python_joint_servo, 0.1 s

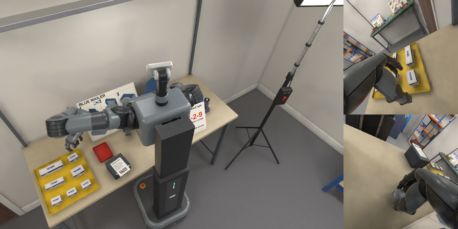R joints 51 17 -78 98 86 -71 -68, 303 128 895, 1 0 -100, -87 50 -1, 32, tips 17 21 124, 26 69 125, 6 68 125, -13 40 64. L joints 74 113 -110 121 -114 82 -32, 279 491 995, 0 0 -100, 48 -88 0, 71, tips 17 -3 124, 27 -90 125, 6 -90 125, -13 -40 67. Torso joints 785. Base. Camera -695 363 2290, 56 -32 -76, -44 -89 5
right.servo_j([0.895, 0.305, -1.357, 1.710, 1.503, -1.239, -1.194])
right.gripper.move(0.032)
right.move_thumb(0.017, 0.021, 0.124)
right.move_index(0.026, 0.069, 0.125)
right.move_middle(0.006, 0.068, 0.125)
right.move_ring(-0.013, 0.040, 0.064)
left.servo_j([1.298, 1.974, -1.920, 2.117, -1.990, 1.434, -0.559])
left.gripper.move(0.071)
left.move_thumb(0.017, -0.003, 0.124)
left.move_index(0.027, -0.090, 0.125)
left.move_middle(0.006, -0.090, 0.125)
left.move_ring(-0.013, -0.040, 0.067)
torso.move(0.785)
base.move(0.000, 0.000, 0.000)

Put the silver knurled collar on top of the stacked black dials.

right.servo_j([0.920, 0.423, -1.294, 1.887, 1.555, -1.307, -1.148])
right.gripper.move(0.016)
right.move_thumb(0.019, 0.035, 0.121)
right.move_index(0.025, 0.061, 0.123)
right.move_middle(0.006, 0.062, 0.123)
right.move_ring(-0.013, 0.040, 0.061)
left.move_thumb(0.016, -0.003, 0.124)
left.move_index(0.028, -0.090, 0.125)
